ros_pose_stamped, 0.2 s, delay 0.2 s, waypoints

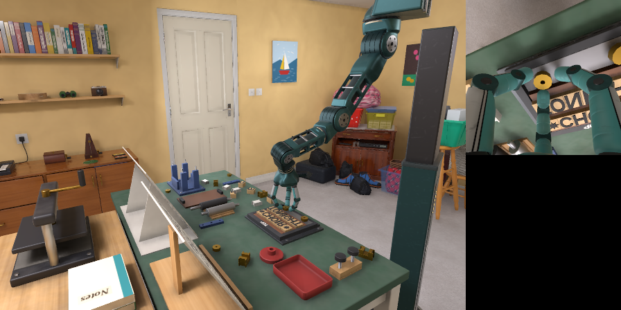R 274 357 37, -1 0 -100, -30 96 0, 31, tips 0 -25 152, 22 13 153, -19 11 152. Base. Camera -231 1276 526, 62 -74 -26, -77 -64 -3
pose: {position: {x: 0.2737, y: 0.3566, z: 0.0374}, orientation: {x: 0.149, y: -0.989, z: -0.001, w: 0.006}}
gripper: {position: 0.0314}
thumb: {thumb_x: 0.0000, thumb_y: -0.0245, thumb_z: 0.1525}
index: {index_x: 0.0223, index_y: 0.0129, index_z: 0.1528}
middle: {middle_x: -0.0189, middle_y: 0.0109, middle_z: 0.1516}
base: {forward: 0.0000, left: 0.0000, turn_left: 0.000}

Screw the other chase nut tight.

pose: {position: {x: 0.2741, y: 0.3578, z: 0.0371}, orientation: {x: 0.561, y: -0.828, z: 0.000, w: 0.001}}
gripper: {position: 0.0326}
index: {index_x: 0.0221, index_y: 0.0128, index_z: 0.1525}
middle: {middle_x: -0.0219, middle_y: 0.0129, middle_z: 0.1526}
